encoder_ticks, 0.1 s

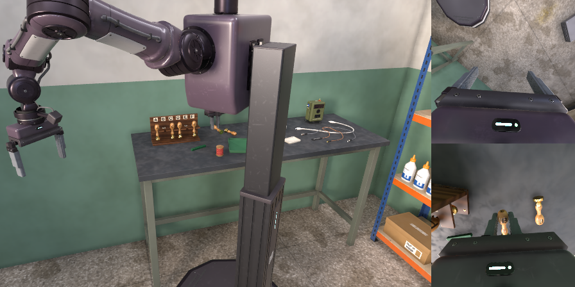R joints -2 57 -1 72 -77 -31 -82, 360 -528 61, -2 0 -100, -49 -87 1, 23. L joints -14 113 -3 111 -65 14 117, 383 446 283, 0 0 -100, 0 100 0, 110. Torso joints 870. Base. Camera -372 871 684, 42 -81 -42, -88 -47 2
2031,2693,2039,2865,1169,1695,1109,23,1885,3335,2010,3313,1314,2211,3376,110,870,0,0,2048

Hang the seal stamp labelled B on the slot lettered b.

1837,2730,2153,3039,1276,1721,1029,0,1885,3336,2010,3312,1314,2212,3375,110,870,0,0,2048
